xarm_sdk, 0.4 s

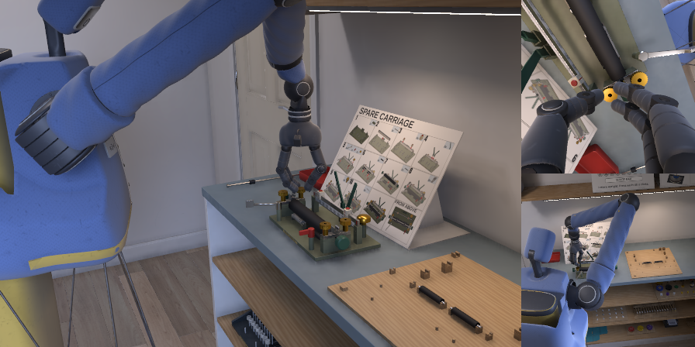R 638 -7 96, 0 1 -100, -93 36 0, 12, tips 0 -18 176, 15 17 178, -15 16 177. Base. Camera 323 -1454 597, 13 94 -30, 99 -15 -5
arm.set_servo_cartesian([637.6, -6.9, 95.8, -179.9, 0.4, -111.3])
arm.set_gripper_position(66)
arm.move_thumb(0.0, -17.9, 176.1)
arm.move_index(15.2, 17.1, 177.6)
arm.move_middle(-15.2, 15.8, 177.2)
base.move(0.0, 0.0, 0.0)

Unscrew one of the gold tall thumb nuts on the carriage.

arm.set_servo_cartesian([637.5, -4.4, 94.7, -179.7, 0.2, -63.8])
arm.set_gripper_position(0)
arm.move_thumb(0.0, -12.5, 174.2)
arm.move_index(15.2, 12.1, 175.9)
arm.move_middle(-15.2, 13.0, 176.5)
